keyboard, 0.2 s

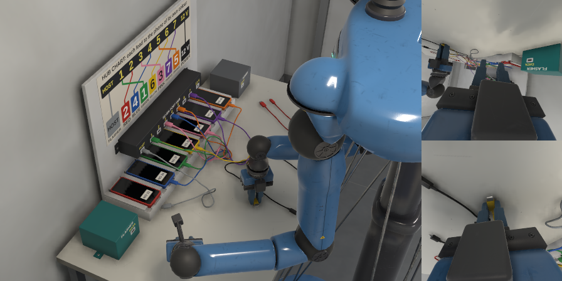R 154 1312 1202, 0 100 0, -97 0 -24, 15. L -64 1214 946, -6 65 76, -100 0 -7, 26. Base. Camera 2106, 1 66 75, 100 -1 0

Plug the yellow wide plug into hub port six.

R> r4 x15 L> a1 w4 k2 e2
